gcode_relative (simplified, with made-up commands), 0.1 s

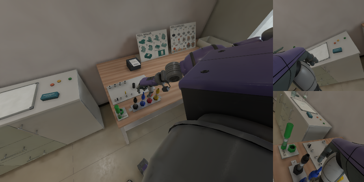R 316 -331 138, 4 9 -99, 95 31 7, 28, tips 15 17 124, 15 76 125, 6 43 74, -10 40 66. L 446 264 445, 0 0 -100, -100 0 0, 96, tips 15 12 123, 21 -106 124, 4 -106 125, -13 -107 122. Base. Head -45 50. Camera 102 -54 578, 45 -45 -77, -71 -71 0

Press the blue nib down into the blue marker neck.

T1 G91 G1 X-1.1 Y0.7 Z-3.6 A0.2 B-0.1 C0.0 S27.4
